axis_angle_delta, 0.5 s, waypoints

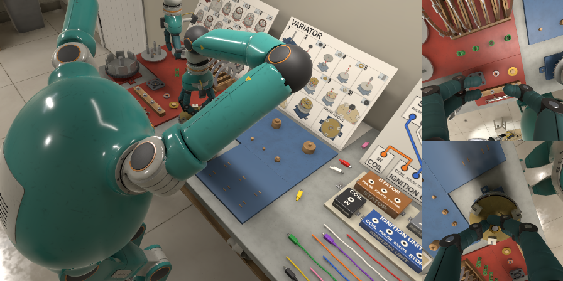R 336 -10 987, 1 0 -100, -93 38 -1, 7, tips 0 -13 145, 12 -1 140, -12 22 147. L 418 244 1029, 0 0 -100, -31 -95 0, 32, tips 0 25 130, 12 -24 131, -12 -24 131. Base. Camera -118 -645 1644, 44 55 -71, 80 -60 4

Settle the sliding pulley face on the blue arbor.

right position: 0.0 0.1 1.1; rotation: -0.14 -0.71 -0.69 0.1; gripper: 6.2; thumb: 0.0 -2.7 0.1; index: 0.0 3.8 0.7; middle: 0.0 1.9 0.0
left position: 0.0 0.0 0.0; gripper: 3.2; thumb: 0.0 0.0 0.0; index: 0.0 0.0 0.0; middle: 0.0 0.1 0.0
base: 0.0 0.0 0.0
